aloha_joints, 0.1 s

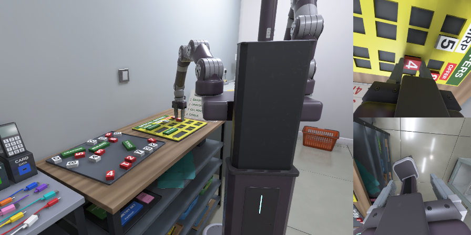R joints 10 -6 29 129 0 28 2, 293 -230 239, 0 0 -100, -21 -98 0, 94. L joints 22 55 28 66 0 32 129, 494 360 39, 0 0 -100, 50 87 0, 42. Torso joints 824. Base. Camera -842 252 457, 95 9 -30, 9 -100 -2
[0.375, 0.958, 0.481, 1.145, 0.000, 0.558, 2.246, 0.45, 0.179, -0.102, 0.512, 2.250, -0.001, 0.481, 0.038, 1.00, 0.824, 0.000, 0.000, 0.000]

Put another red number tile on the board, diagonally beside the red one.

[0.375, 0.975, 0.481, 1.134, 0.000, 0.551, 2.247, 0.34, 0.179, -0.102, 0.512, 2.250, -0.001, 0.481, 0.038, 1.00, 0.824, 0.000, 0.000, 0.000]
